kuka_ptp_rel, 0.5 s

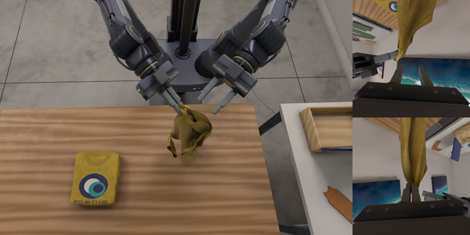R joints -20 -1 -1 89 18 37 -40, 507 -91 1343, 71 61 -36, -65 76 0, 3. L joints -29 10 5 76 8 39 -27, 516 -19 1383, 64 -69 -35, 74 68 0, 40. Torso joints 509. Base. Camera 750 -150 1892, -36 8 -93, 7 100 6

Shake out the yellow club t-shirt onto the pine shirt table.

R: PTP_REL {A1 -0.53, A2 1.99, A3 0.76, A4 -8.20, A5 -5.13, A6 8.56, A7 0.58}
R: GRIP(4.5)
L: PTP_REL {A1 1.94, A2 -1.99, A3 0.28, A4 1.73, A5 2.90, A6 0.43, A7 -2.93}
L: GRIP(58.5)
